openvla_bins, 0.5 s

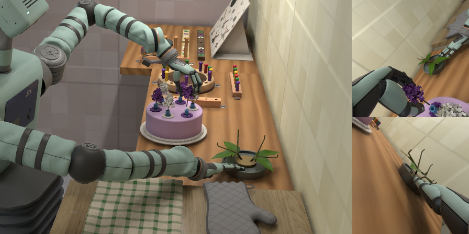R 123 205 1694, 26 79 56, 81 -49 32, 25, tips 47 87 62, 22 122 80, 4 129 86. L 41 -77 1863, 17 94 30, -91 3 42, 32, tips 12 -14 104, 20 -60 105, 5 -59 105. Base. Camera 857, 4 -91 -41

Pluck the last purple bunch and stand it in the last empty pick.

128 128 128 128 128 128 73 128 128 128 128 128 127 128 128 128 128 130 129 128 128 128 55 127 130 129 128 128 128 129 127 128 128 128 128
